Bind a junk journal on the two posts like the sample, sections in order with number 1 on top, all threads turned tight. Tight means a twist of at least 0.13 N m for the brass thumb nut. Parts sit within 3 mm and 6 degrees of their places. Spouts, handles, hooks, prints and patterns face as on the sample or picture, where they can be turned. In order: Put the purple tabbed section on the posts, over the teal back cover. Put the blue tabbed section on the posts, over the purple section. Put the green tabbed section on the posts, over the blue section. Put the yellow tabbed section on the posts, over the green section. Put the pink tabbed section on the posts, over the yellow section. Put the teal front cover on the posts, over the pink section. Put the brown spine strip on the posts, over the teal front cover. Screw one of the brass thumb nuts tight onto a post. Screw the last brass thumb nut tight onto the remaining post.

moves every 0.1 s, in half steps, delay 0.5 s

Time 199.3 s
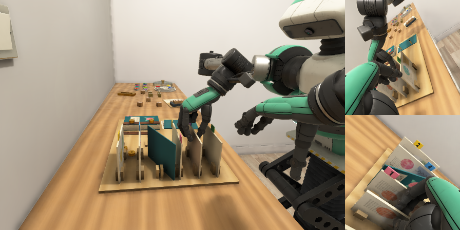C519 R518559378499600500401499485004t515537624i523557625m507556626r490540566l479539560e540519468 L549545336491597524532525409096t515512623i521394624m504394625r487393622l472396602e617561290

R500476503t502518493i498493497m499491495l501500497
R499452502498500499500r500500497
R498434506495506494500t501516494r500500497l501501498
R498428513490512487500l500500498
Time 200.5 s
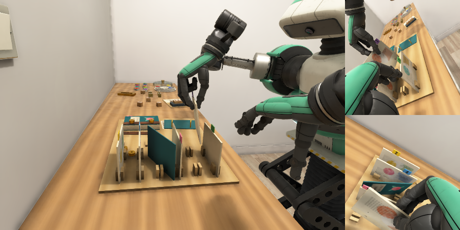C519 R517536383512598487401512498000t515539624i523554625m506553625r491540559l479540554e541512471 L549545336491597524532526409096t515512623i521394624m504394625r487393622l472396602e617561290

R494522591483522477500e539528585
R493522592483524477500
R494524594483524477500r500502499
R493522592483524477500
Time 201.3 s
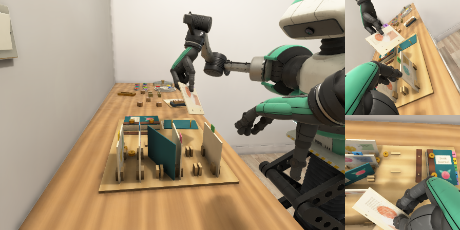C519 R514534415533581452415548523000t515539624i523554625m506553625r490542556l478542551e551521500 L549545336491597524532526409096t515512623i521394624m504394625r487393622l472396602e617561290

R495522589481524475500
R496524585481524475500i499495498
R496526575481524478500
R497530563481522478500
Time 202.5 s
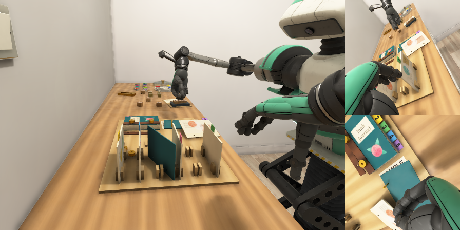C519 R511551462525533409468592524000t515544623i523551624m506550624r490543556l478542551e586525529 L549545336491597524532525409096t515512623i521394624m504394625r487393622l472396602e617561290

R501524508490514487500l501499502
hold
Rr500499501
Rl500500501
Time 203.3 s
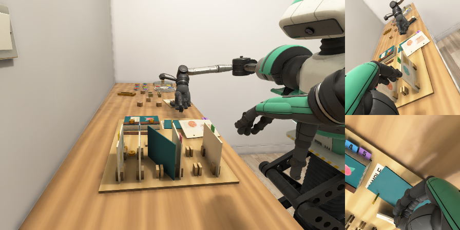C519 R510563466505509401497600509000t515542623i523553624m506551625r490542560l479540554e592525531 L549545336491597524532525409096t515512623i521394624m504394625r487393622l472396602e617561290

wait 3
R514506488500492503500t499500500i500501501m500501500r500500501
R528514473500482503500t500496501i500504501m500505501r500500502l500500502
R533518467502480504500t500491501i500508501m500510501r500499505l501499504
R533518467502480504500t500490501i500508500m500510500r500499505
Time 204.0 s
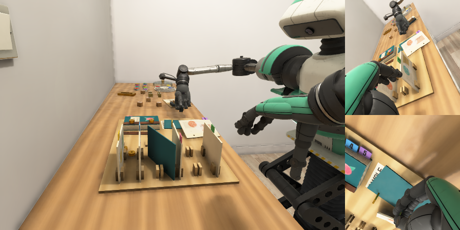C519 R510563466505509401497600509000t515542623i523553624m506551625r490541560l478540555e593525531 L549545336491597524532525409096t515512623i521394624m504394625r487393622l472396602e617561290

R534518468502480504500m500507500r500499503l501499503
R533518467502480504500r500500501
R533516467501480506500
R531516469502480504500
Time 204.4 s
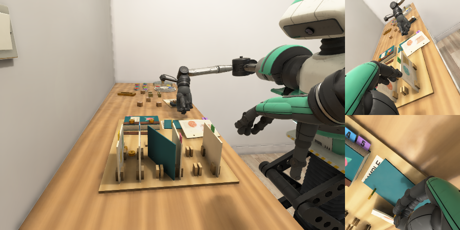C519 R514565462513510401495599509000t515540624i523555625m506554625r490541562l478540556e592525531 L549545336491597524532525409096t515512623i521394624m504394625r487393622l472396602e617561290

R523514480
R510512490498496499500m500506501
Rm500509502
Rm500510502
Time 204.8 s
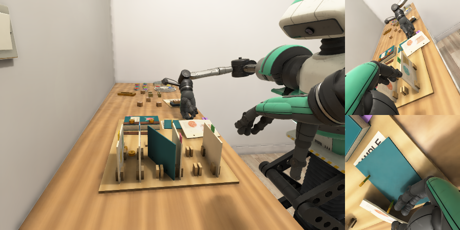C519 R521569456525512404490599510016t515531625i523562625m506562625r490540566l479539560e591526530 L549545336491597524532525409096t515512623i521394624m504394625r487393622l472396602e617561290

R502510497500500497500m500512502
R502508497512502501500m500513503
R502506497524502505500m500514503
R502502497530504510500m499514503
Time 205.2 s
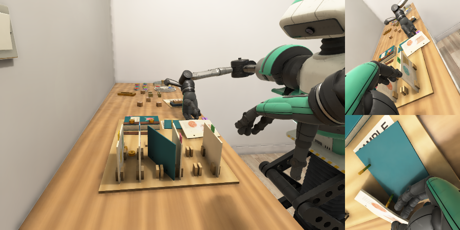C519 R525570453533515407486598511013t515531625i523562625m506556624r490540566l479539560e591527530 L549545336491597524532525409096t515512623i521394624m504394625r487393622l472396602e617561290

R502500501533504513500m499513502
R502500501534504511500
R501498498532504511500
R502498491526504509500m500502500e490498497
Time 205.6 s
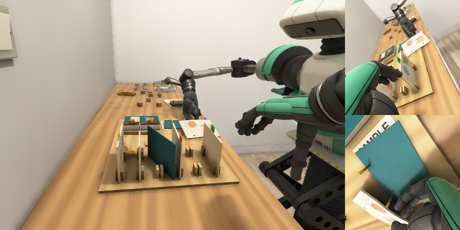C519 R525570452533523408484597518014t515531625i523562625m506559624r490540566l479539560e591527530 L549545336491597524532526409096t515512623i521394624m504394625r487393622l472396602e617561290

R502500487518502506500m501499500e485496496
R506504482m501497500e488502496
R507508480502500501500m500494499
R509508479m500494499
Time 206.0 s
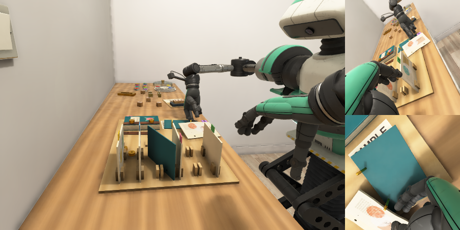C519 R526571451527548416476588542020t515531625i523562625m506570626r490540566l479539560e590526530 L549545336491597524532525409096t515512623i521394624m504394625r487393622l472396602e617561290

R509508479m500495499
R505506486m500497500
R501502496
hold
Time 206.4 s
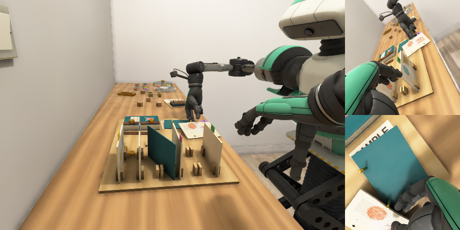C519 R526572449524558422473581552019t515531625i523562625m506568626r490540566l479539560e587526529 L549545336491597524532525409096t515512623i521394624m504394625r487393622l472396602e617561290

hold
Rm500501500
Rm500502500
R500502500
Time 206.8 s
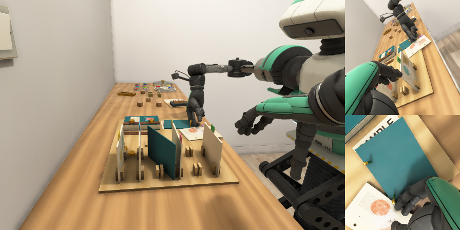C519 R528573445524558422473581552016t515531625i523562625m506561625r490540566l479539560e586527529 L549545336491597524532525409096t515512623i521394624m504394625r487393622l472396602e617561290

hold
Rm501503501
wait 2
R498486499504498501500t500495500i500506500m500510502
R497472498509498504500t500489500i500511500m500518501
R495472494517496508500t500484500i500515500m500518500
R494480488524492511500t500483500i500517500m500515499
R494484485528492513500t500482500i500517500m500513500
R492488484531492516500t500482500i500517500m500514500
R491488486532492514500t500482499i500519499m500516500
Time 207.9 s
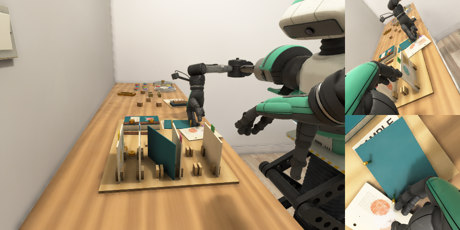C519 R528572445524559423473581553019t515530625i523564625m507564625r490540566l479539560e585527528 L549545336491597524532525409096t515512623i521394624m504394625r487393622l472396602e617561290

R492488484532492514500t500484498m500516500
R492490484532490514500i500506500
R493490482532490514500i500504500e450494460
R493490482533492515500e452480461
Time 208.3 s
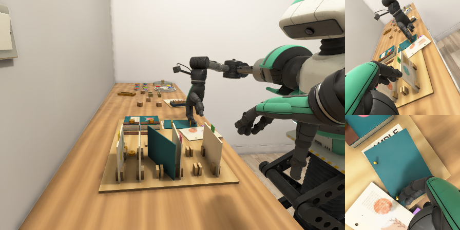C519 R526568444522572434464569563061t515510625i523585625m507586625r490540566l479539560e579529525 L549545336491597524532525409096t515512623i521394624m504394625r487393622l472396602e617561290

R495490484533492515500e455474460
R492492484532492514500e457470457
R492492484532492514500e461450458
R493492482532492514500e464430455
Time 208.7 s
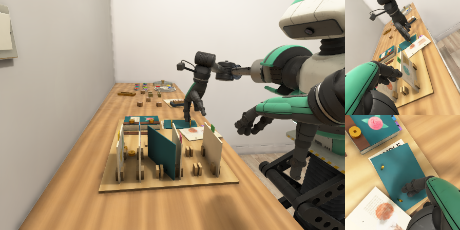C519 R524566441517588455453547575096t515489623i523604625m507605626r490540566l479539560e567531517 L549545336491597524532525409096t515512623i521394624m504394625r487393622l472396602e617561290

R495490484529484515500e473430459
R496494492517450511500e508450506
R498498499505414504500e545482557
R502500504499396502500
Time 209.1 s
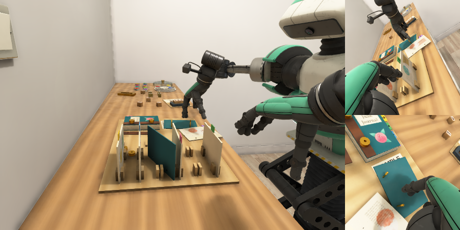C519 R522565439508597479445522580096t515488623i523604625m507606626r490540566l479539560e557526509 L549545336491597524532525409096t515512623i521394624m504394625r487393622l472396602e617561290

R503500502497390500500
R502498501497390500500e595520580
R501500498499390502500
R500498500499394502500
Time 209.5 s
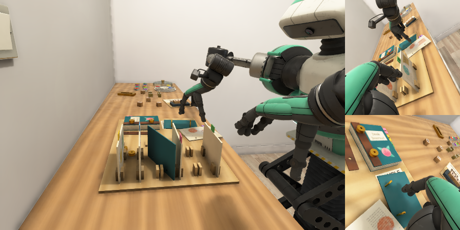C519 R521563436500600499434501576096t515488623i523604625m507606626r490540566l479539560e553512503 L549545335491597524532525409096t515512623i521394624m504394625r487393622l472396602e617561290

R500498503497398500500
R499498502497402500500
R499498502497404500500
R499498502497404500500e488498493
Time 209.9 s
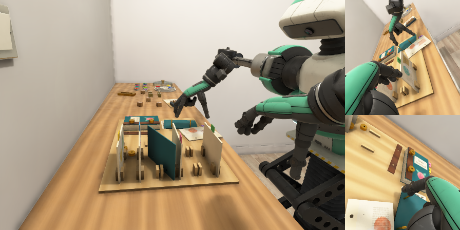C519 R521563436500600500400500499096t515488623i523604625m507606626r490540566l479539560e570515520 L549545336491597524532525409096t515512623i521394624m504394625r487393622l472396602e617561290

R497498500497404500500
R506498499497414500500
R524506498499438502500
R537512498502458504500
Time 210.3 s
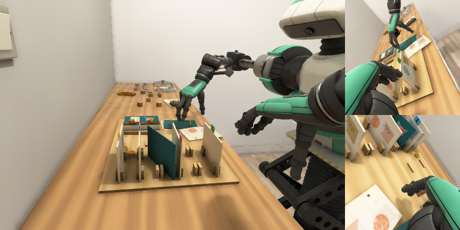C519 R521563436500600501429500429096t515488623i523604625m507606626r490540566l479539560e581518527 L549545336491597524532525409096t515512623i521394624m504394625r487393622l472396602e617561290

R544514498504466505500
R544512496504470505500
R541514496502472504500
R537518498503474502500
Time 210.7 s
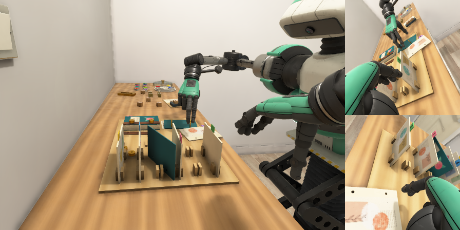C519 R521563436499600500490500400096t515487623i523604625m507606626r490540566l479539560e576518524 L549545336491597524532525409096t515512623i521394624m504394625r487393622l472396602e618561290

R531522499505478504500e498498499
R524526495505484504500e494498495
R515532494503490502500e492502494
R508532496504496501500
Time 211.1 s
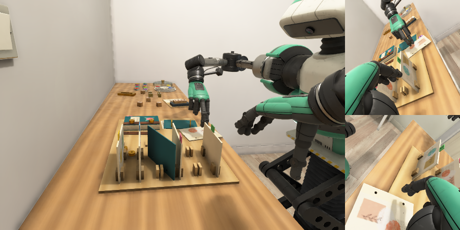C519 R530566436495600502519502402096t515488623i523604625m507606626r490540566l479539560e576519524 L549545336491597524532525409096t515512623i521394624m504394625r487393622l472396602e618561290

R501518498
hold
hold
R502506501498500503500
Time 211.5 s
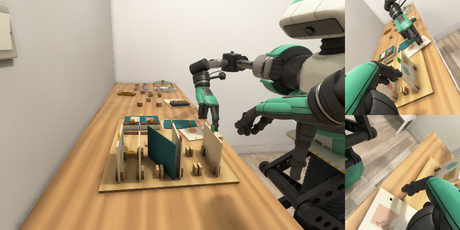C519 R536571435492600504534506406096t515488623i523604625m507606626r490540566l479539560e576519524 L549545336491597524532525409096t515512623i521394624m504394625r487393622l472396602e617561290

R502512501495500506500
R502514504495500506500
R502514504495500506500
R501510506495500506500
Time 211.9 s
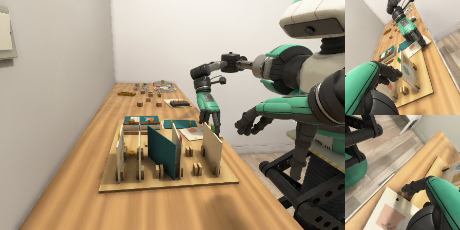C519 R537575435491599505536508407096t515488623i523604625m507606626r490540566l479539560e575520523 L549545336491597524532525409096t515512623i521394624m504394625r487393622l472396602e618561290

R497504508
R498502506496500499500
R499502502494500498500
hold
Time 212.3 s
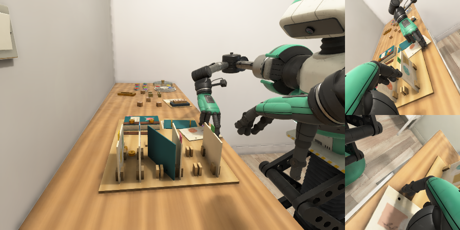C519 R537578435488599503536507407096t515488623i523604625m507606626r490540566l479539560e577521524 L549545336491597524532525409096t515512623i521394624m504394625r487393622l472396602e618561290

R499500502
hold
Rt500501500
Rt500503501i500497501m500497500
